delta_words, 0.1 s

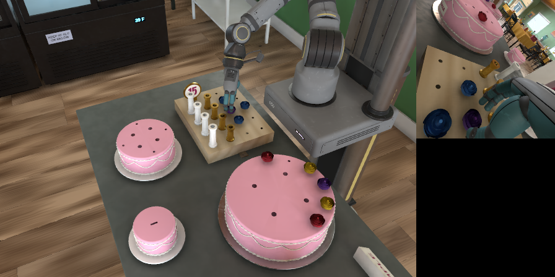R 63 733 894, 0 100 0, -30 0 -95, 37, tips 13 15 104, 20 64 106, 5 64 106. Base. Camera 1571, -1 70 71, 100 2 0

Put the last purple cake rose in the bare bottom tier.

R right 1 down 16 near 1 close 11t500505500i500495500m500495500 B500500500
